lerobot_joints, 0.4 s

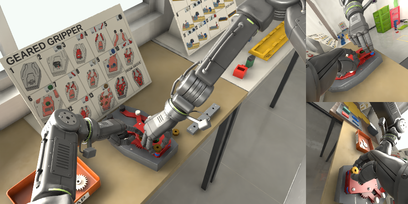R joints 121 31 -137 123 65 -21 48, 438 -43 75, 0 0 -100, 53 84 0, 16, tips 11 25 104, 19 55 105, 5 53 105, -8 35 48, -18 35 43. L joints 80 22 -92 64 137 -71 -65, 514 1 65, -32 -17 -93, 14 97 -22, 0, tips 27 -65 79, 25 -92 102, 4 -33 54, -8 -31 50, -19 -31 46. Torso joints 605. Base. Camera 199 316 701, 40 -56 -72, -80 -59 1
{"right_j1.pos": 120.7, "right_j2.pos": 31.4, "right_j3.pos": -136.5, "right_j4.pos": 122.5, "right_j5.pos": 65.2, "right_j6.pos": -20.9, "right_j7.pos": 48.2, "right_grip.pos": 20, "right_thumb_x.pos": 11.3, "right_thumb_y.pos": 25.2, "right_thumb_z.pos": 104.2, "right_index_x.pos": 19.5, "right_index_y.pos": 54.5, "right_index_z.pos": 105.3, "right_middle_x.pos": 5.0, "right_middle_y.pos": 53.1, "right_middle_z.pos": 105.0, "right_ring_x.pos": -8.3, "right_ring_y.pos": 35.2, "right_ring_z.pos": 47.7, "right_little_x.pos": -18.3, "right_little_y.pos": 34.6, "right_little_z.pos": 43.1, "left_j1.pos": 80.1, "left_j2.pos": 21.6, "left_j3.pos": -91.6, "left_j4.pos": 63.7, "left_j5.pos": 137.0, "left_j6.pos": -70.8, "left_j7.pos": -65.4, "left_grip.pos": 0, "left_thumb_x.pos": 27.1, "left_thumb_y.pos": -65.3, "left_thumb_z.pos": 79.5, "left_index_x.pos": 24.6, "left_index_y.pos": -92.2, "left_index_z.pos": 101.9, "left_middle_x.pos": 4.3, "left_middle_y.pos": -33.5, "left_middle_z.pos": 53.8, "left_ring_x.pos": -8.3, "left_ring_y.pos": -31.2, "left_ring_z.pos": 49.5, "left_little_x.pos": -18.6, "left_little_y.pos": -31.3, "left_little_z.pos": 45.8, "t1.pos": 605.4, "forward.pos": 0.0, "left.pos": 0.0, "turn_left.pos": 0.0}

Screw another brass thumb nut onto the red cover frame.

{"right_j1.pos": 109.9, "right_j2.pos": 31.4, "right_j3.pos": -121.9, "right_j4.pos": 128.7, "right_j5.pos": 48.6, "right_j6.pos": -58.0, "right_j7.pos": 92.2, "right_grip.pos": 1, "right_thumb_x.pos": 15.1, "right_thumb_y.pos": 35.7, "right_thumb_z.pos": 101.1, "right_index_x.pos": 18.6, "right_index_y.pos": 49.0, "right_index_z.pos": 103.7, "right_middle_x.pos": 5.0, "right_middle_y.pos": 50.2, "right_middle_z.pos": 103.1, "right_ring_x.pos": -8.3, "right_ring_y.pos": 36.0, "right_ring_z.pos": 46.9, "right_little_x.pos": -18.2, "right_little_y.pos": 35.0, "right_little_z.pos": 43.2, "left_j1.pos": 80.2, "left_j2.pos": 21.4, "left_j3.pos": -92.2, "left_j4.pos": 63.6, "left_j5.pos": 136.3, "left_j6.pos": -70.6, "left_j7.pos": -65.1, "left_grip.pos": 0, "left_thumb_x.pos": 27.0, "left_thumb_y.pos": -65.2, "left_thumb_z.pos": 79.4, "left_index_x.pos": 20.6, "left_index_y.pos": -81.2, "left_index_z.pos": 104.9, "left_middle_x.pos": 4.2, "left_middle_y.pos": -33.5, "left_middle_z.pos": 53.7, "left_ring_x.pos": -8.4, "left_ring_y.pos": -31.6, "left_ring_z.pos": 48.8, "left_little_x.pos": -18.0, "left_little_y.pos": -31.1, "left_little_z.pos": 46.1, "t1.pos": 604.9, "forward.pos": 0.1, "left.pos": 0.0, "turn_left.pos": 0.0}
